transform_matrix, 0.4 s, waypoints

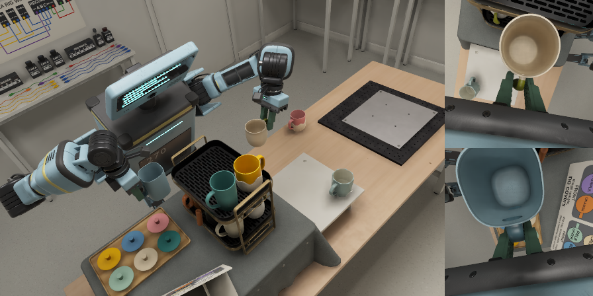R 392 -238 505, -1 9 -100, 100 0 -1, 17. L 477 223 502, 0 -25 -97, -100 -1 1, 19. Base. Camera 1089 -352 1237, -61 38 -69, 65 74 -16
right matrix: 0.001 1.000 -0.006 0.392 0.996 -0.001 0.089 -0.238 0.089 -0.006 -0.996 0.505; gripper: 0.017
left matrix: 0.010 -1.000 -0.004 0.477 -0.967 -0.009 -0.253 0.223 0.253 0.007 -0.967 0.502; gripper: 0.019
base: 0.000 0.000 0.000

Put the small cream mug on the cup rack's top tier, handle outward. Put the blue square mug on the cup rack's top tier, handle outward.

right matrix: -0.017 1.000 0.002 0.390 0.995 0.016 0.095 -0.156 0.095 0.004 -0.995 0.507; gripper: 0.000
left matrix: 0.010 -1.000 -0.004 0.476 -0.965 -0.009 -0.261 0.140 0.261 0.007 -0.965 0.502; gripper: 0.000
